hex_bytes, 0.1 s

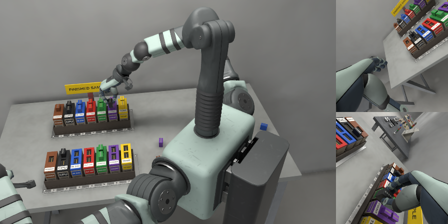R -238 843 1076, 0 100 1, -100 0 3, 11, tips 12 26 105, 20 49 106, 6 51 105, -9 36 47. L -446 800 587, 0 100 1, 41 1 -91, 81, tips 13 27 93, 18 -105 93, 4 -106 95, -11 -106 91. Base. Camera 1873, 0 64 77, 100 0 0

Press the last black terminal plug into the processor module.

93389A8098018097D3FFF800800800800800800800800800800800800800800800800800800000800800800800800800800800800800800800800800800
